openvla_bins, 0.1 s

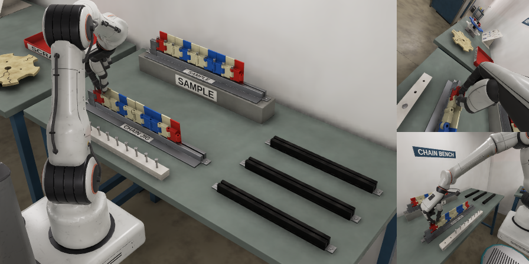R -340 -162 1872, 12 75 65, -68 -41 61, 0, tips 21 50 177, 23 80 179, 9 64 90, -15 60 80, -31 60 72. Base. Camera 1097, -2 -80 -60

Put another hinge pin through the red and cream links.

128 127 126 128 128 128 6 128 127 128 128 129 128 128 128 128 128 128 128 128 128 128 128 128 128
